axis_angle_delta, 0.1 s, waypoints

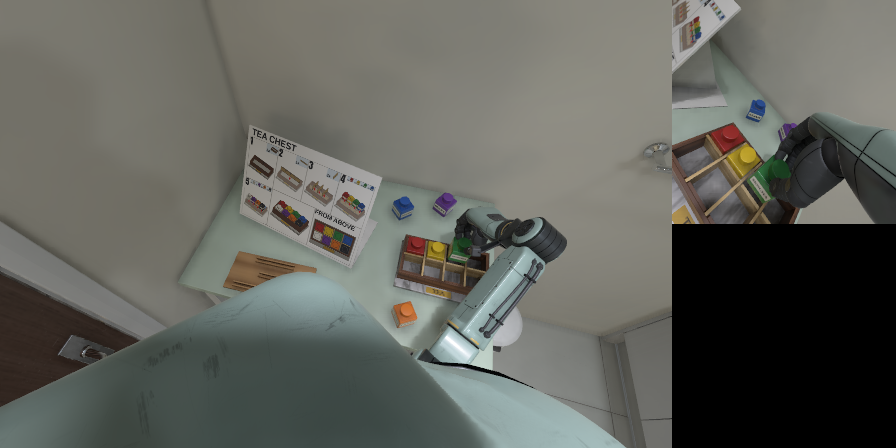R 578 279 136, -1 3 -100, 42 91 2, 25, tips 20 33 149, 31 78 150, 8 76 150, -13 52 67. Base. Head 62 57. Camera 64 62 893, 26 48 -84, 88 -47 0

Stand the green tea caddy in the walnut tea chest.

position: 0.0 -0.1 -4.9; rotation: -0.15 -0.72 0.68 0.9; gripper: 1.1; thumb: 0.0 1.0 -0.2; index: -0.1 -0.4 -0.1; middle: 0.0 -0.5 -0.1; ring: 0.0 -0.1 0.0
base: 0.0 0.0 0.0
head: -0.1 0.0
